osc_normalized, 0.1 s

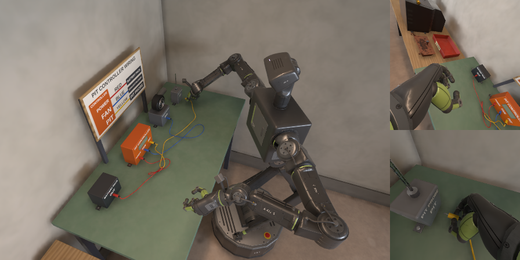R 356 -635 845, 48 -10 -87, -51 -84 -18, 1, tips 19 34 106, 19 56 108, 7 45 62, -10 43 56, -22 42 50. L 476 280 1081, 46 -75 -48, -74 -62 25, 12, tips 17 -28 106, 17 -66 108, 6 -44 74, -10 -40 66, -22 -39 59. Base. Camera 543 795 1963, -12 -70 -70, -99 16 1

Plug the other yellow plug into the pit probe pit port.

[0.000, 0.000, 0.000, 0.000, 0.000, 0.000, 1.00, 0.000, 0.000, 0.000, 0.000, 0.000, 0.000, 0.000, 0.000, 0.000, 0.000, 0.000, 0.000, 0.000, 0.000, 0.000, 0.000, 0.000, 0.000, 0.000, 0.000, 0.000, 0.74, 0.000, 0.000, 0.000, 0.000, 0.000, 0.000, 0.000, 0.000, 0.000, 0.000, 0.000, 0.000, 0.000, 0.000, 0.000, 0.000, 0.000, 0.000]
